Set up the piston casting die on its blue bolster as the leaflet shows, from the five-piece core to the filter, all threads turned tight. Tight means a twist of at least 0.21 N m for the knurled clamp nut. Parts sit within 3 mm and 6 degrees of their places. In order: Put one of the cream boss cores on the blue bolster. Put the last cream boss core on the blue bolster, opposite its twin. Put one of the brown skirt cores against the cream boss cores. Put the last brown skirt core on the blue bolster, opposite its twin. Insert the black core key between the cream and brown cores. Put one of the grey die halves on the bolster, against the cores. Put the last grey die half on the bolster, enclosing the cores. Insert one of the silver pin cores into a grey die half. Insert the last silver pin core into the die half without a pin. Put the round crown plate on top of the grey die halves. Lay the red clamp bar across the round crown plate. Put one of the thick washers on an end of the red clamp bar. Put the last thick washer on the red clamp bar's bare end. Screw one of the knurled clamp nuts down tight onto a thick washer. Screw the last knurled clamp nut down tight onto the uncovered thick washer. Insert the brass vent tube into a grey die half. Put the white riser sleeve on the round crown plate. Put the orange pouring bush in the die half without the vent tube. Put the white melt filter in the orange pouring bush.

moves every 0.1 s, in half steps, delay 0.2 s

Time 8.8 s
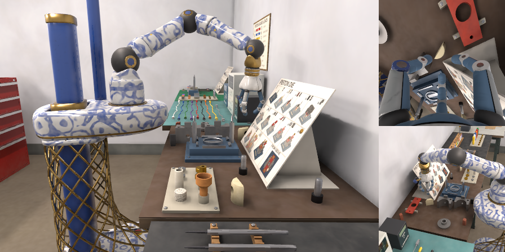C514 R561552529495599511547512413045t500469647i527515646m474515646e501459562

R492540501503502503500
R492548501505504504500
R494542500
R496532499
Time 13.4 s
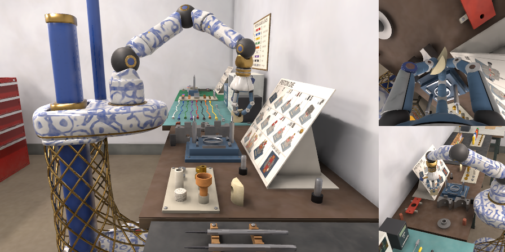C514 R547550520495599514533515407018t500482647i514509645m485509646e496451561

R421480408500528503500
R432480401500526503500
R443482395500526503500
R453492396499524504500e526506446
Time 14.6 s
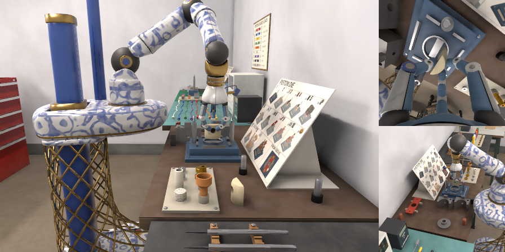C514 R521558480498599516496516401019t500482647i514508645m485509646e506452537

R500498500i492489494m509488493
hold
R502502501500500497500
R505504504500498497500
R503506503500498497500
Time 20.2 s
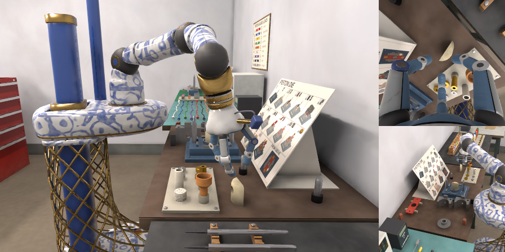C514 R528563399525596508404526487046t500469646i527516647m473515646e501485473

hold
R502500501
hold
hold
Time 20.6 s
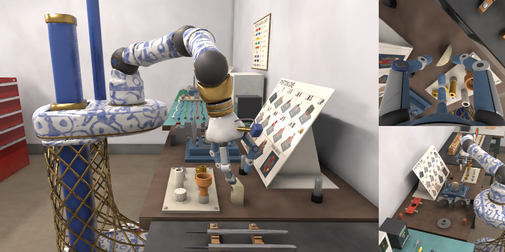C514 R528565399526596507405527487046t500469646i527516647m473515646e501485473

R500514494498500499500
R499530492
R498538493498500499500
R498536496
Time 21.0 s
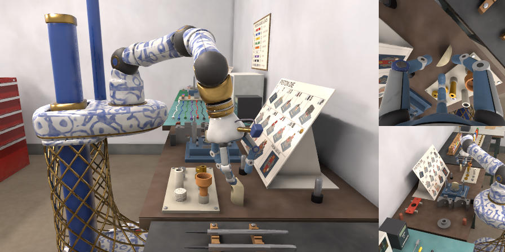C514 R528567398527596506405527486046t500469646i527516647m473515646e501487472

R500522500
R500508500
hold
hold
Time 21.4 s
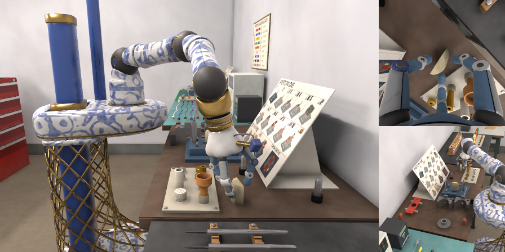C514 R528573397527596506405527486046t500469646i527516647m473515646e500489471

Rt500505500i495497500m504498500
hold
Ri495497500
Rt500505500i495497500m504498500
Ri495497500
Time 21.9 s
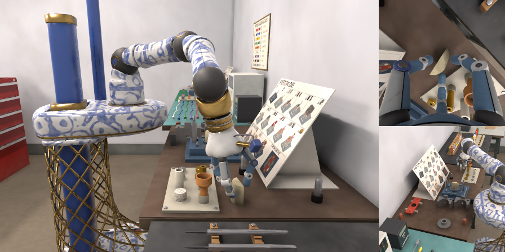C514 R528573397527596506405528486038t500473646i523513647m476514646e500489471

Rt500505500i495497499m503498500
Rt500505500i495497499m504498500
Rt500505500i495497500
Rt500505500i501500500m504498500
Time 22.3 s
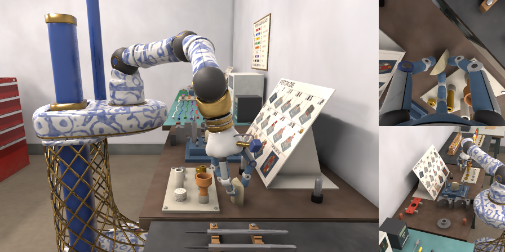C514 R528573397527596506405528486028t500479646i518510647m479512646e500489471

Rt500499500i501500500m504498500
Rt500503498i494497497m503498498
Rt500508496i487493494m508494495
Rt500510496i486492494m510494495
Ri489492495m509494496
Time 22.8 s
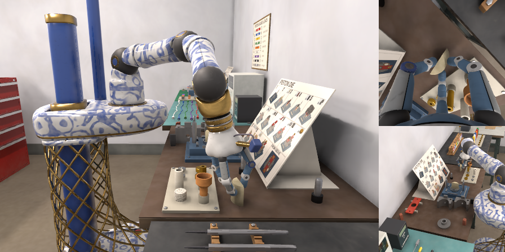C514 R528573397527596506405527486023t500481646i516510646m483511646e500489471

Ri492492495m508494496
Rt500510496
Ri492491495
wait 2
R502480501m506493496e505496507
R500460506500498500500
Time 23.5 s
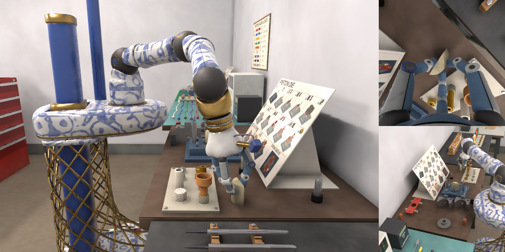C514 R528573397527596506405527486020t500482647i514510646m484510645e500489471

R499448523500490500500t500511495i492490495m506493497
R494448540500478500500m505493497
R497458556500458500500t500512494i491489494m507492496
R496472563500442500500t500514494i490488493m508491495
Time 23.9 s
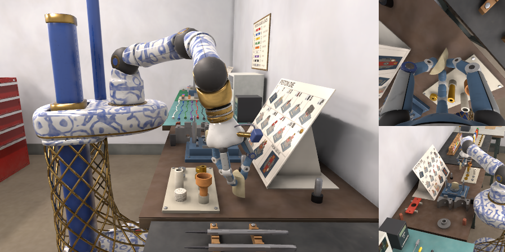C514 R528565400527596507406528481019t500481647i513509646m485510645e503483476

R496482563502432501500t500514493i489487492m509490494
R498486557502428501500e510490519
R498488551502426501500
R498488548502426501500
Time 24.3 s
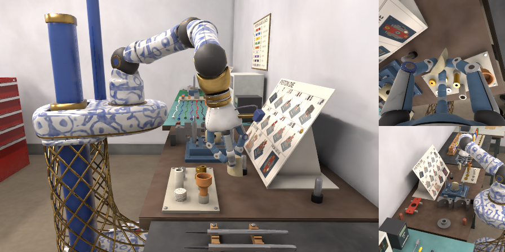C514 R527560413522596516422528444018t500481647i513509646m485510645e505477482

R498486548503424500500
R498486548503424500500i490487492m508490495
R498488548502426501500e512490529
R499486550500426500500e515488537
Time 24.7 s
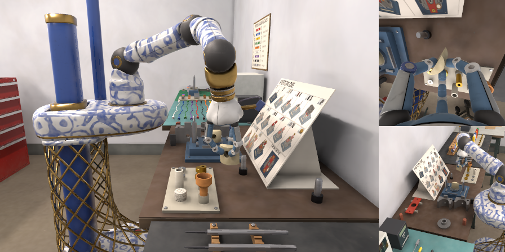C514 R527558424512596526462528412018t500481647i513509646m485509645e507474486

R499486550500424500500
R498486548502424501500m507490495
R498488548502424501500
R498488548502426501500
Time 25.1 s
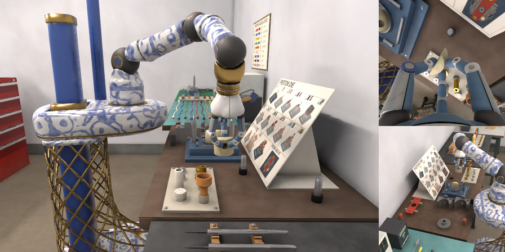C514 R526555434498596527513527405018t500481647i514508646m486509645e509471494

R498488551500426500500e510476556
R496486550500424500500i491487493m506490495
R496486550499424502500
R498486548500426503500
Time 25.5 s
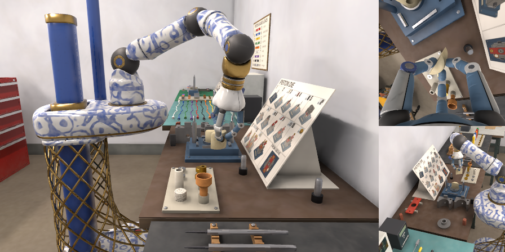C514 R525553445486596522560527425018t500481647i513508646m485509645e511465506

R499486550502426501500
R498488551502424501500e489464562
R496488550499426502500i492487493m505490496e485464563
R496486550499426502500e477460560
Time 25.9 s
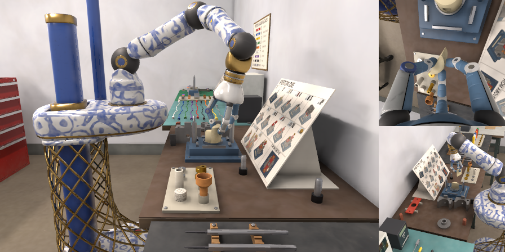C514 R524551455477597512591526468018t500481647i513508646m485509645e509457518

R496486550500426500500e470456556
R496486550500426500500
R498486548500428500500
R498486548499426502500
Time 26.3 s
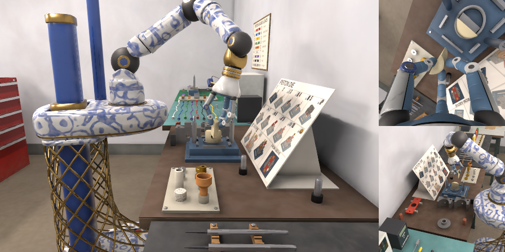C514 R523549465476597498595524520019t500481647i514508646m485509645e503448530

R495486549499426502500
R495486549502428501500
R495488549502428501500e448460523
R496490550500428500500
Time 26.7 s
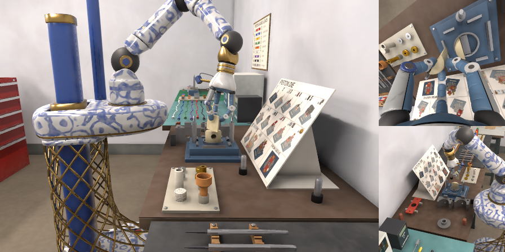C514 R522547475481597485571524566019t500481647i514508646m485509645e492437537

R495498557499430502500t500516492m504490496
R496510560499434502500
R495534554500444500500
R497554543500458500500
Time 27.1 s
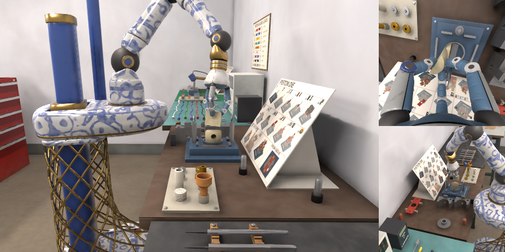C514 R522546486492597477528524593019t500481647i514508646m485508645e481430541

R497556524502476501500
R499546510502490501500
R499524502
R497506500
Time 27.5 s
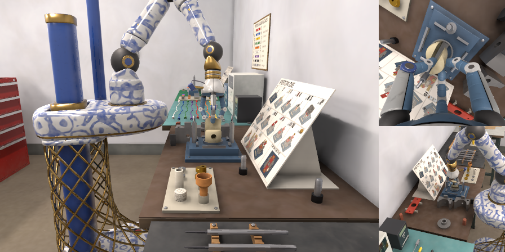C514 R521556493498597476502524597019t500481647i514508646m485508645e485432540

hold
R500498500
R502498501501500498500
R499498502508498494500
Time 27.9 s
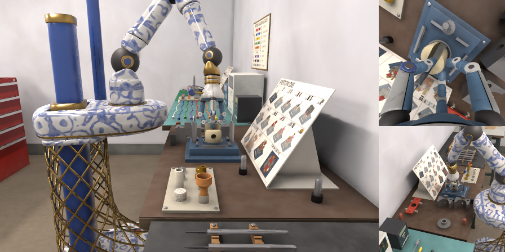C514 R521559493498597477502524597019t500481647i514508646m485508645e486433540

R499498502516496490500
R498496499512496492500
hold
R499498504
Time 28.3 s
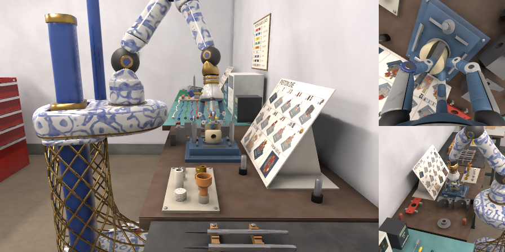C514 R521559494503599483501517599019t500481647i514508646m485508645e483430533

hold
hold
R498502499502500501500
R498506499502500504500
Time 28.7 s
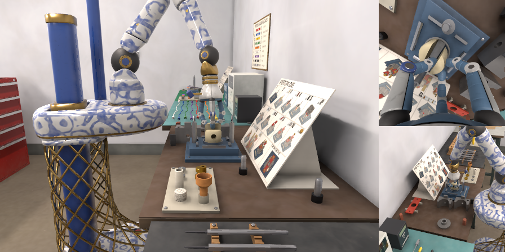C514 R521558494504599484501516599019t500481647i514508646m485508645e483430533

R500508500
R499506502
R499506502
R500506500
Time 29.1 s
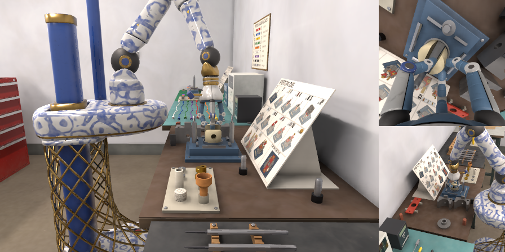C514 R521560494502599485500515599019t500481647i514508646m485508645e485431532

R500508500
R500508500
R498508499
R500506500
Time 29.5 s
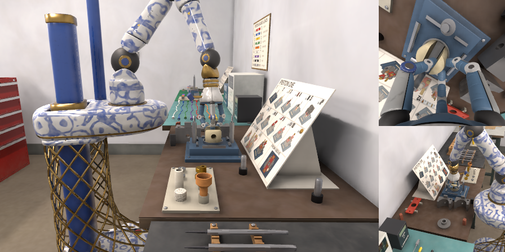C514 R521562494502599485500515599019t500481647i514508646m485508645e486432532

hold
hold
R500502500t500509496i496494497m502495498
Rt500501500i500500501m501500500
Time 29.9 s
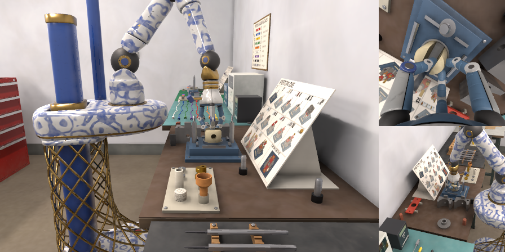C514 R521563494502599485500515599020t500480647i514509646m485509645e487432531

Rt500499500i501500500m499501500
Rt500499500i502501500m498501500
Rt500498500i502501500m497501500
Ri503501500
Rt500498499
Rt500500499i503501500
Rm499501501
Ri503501500
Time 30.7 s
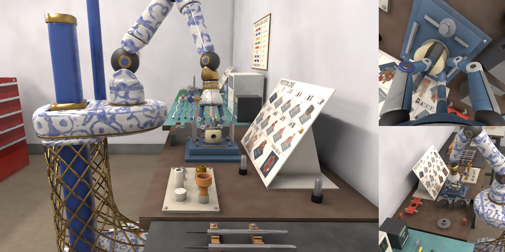C514 R521563494502599485500515599027t500477646i518510646m482510645e487433531

R500492500m499501501
R500480500
R499470502e480488514
R500468500m499500500
R500476500
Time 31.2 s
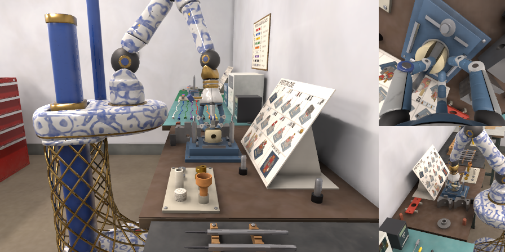C514 R521561494502599485500515599029t500477646i520511646m481511647e484431533

hold
R500498500
hold
R500498500
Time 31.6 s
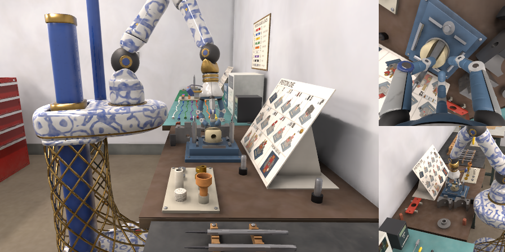C514 R521557494502599485500515599029t500477646i520511646m480511647e482429534

R502490501t500493500i505504500m495503500
R503474505t500490500i508505500m492505500
R515470519
R529478536501502498500
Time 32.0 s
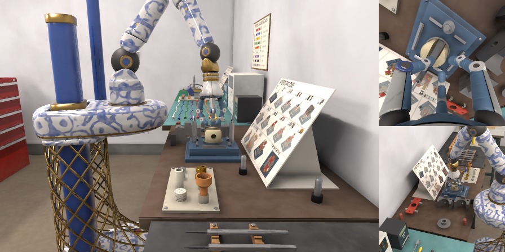C514 R521554495502599485500515599039t500472646i524514646m476513647e480428534

R549490556501508498500
R563500574504514498500
R571508586505518497500
R573510587507522495500
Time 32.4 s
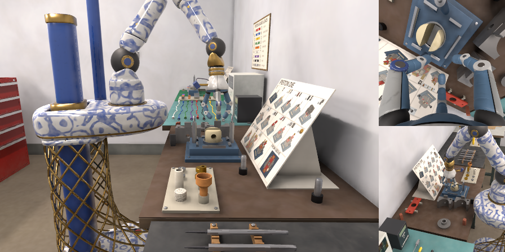C514 R531551505502599486506514599048t500467646i528516646m472516647e481430540

R573510587508524494500e530534545
R573510587509526492500e530538545
R574510588509526492500
R574510588509526492500
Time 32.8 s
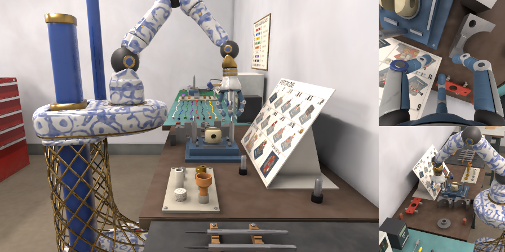C514 R546554524503599490524509597048t500467646i528516646m472516647e487437550

R574510586508526494500
R573510587507526492500
R573510587508526491500
R573510587508526491500
